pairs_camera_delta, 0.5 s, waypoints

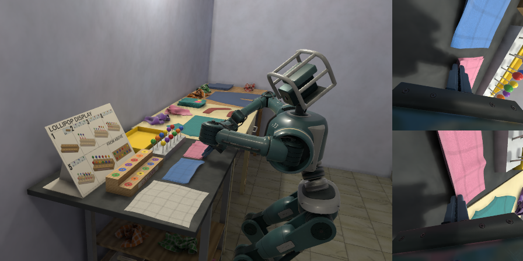R 105 66 1777, -60 68 42, -74 -67 4, 2. L 45 124 1595, -59 69 42, -75 -66 2, 2. Base. Camera 659, 7 -94 -33

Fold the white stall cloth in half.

R: position x=+1 y=-3 z=-1 rotation rx=+0.2 ry=+0.0 rz=+0.1 grip=+16 | L: position x=+1 y=-2 z=-1 rotation rx=+0.1 ry=-0.1 rz=+0.0 grip=+16 | base forward=+0 left=+0 turn_left=+0.0
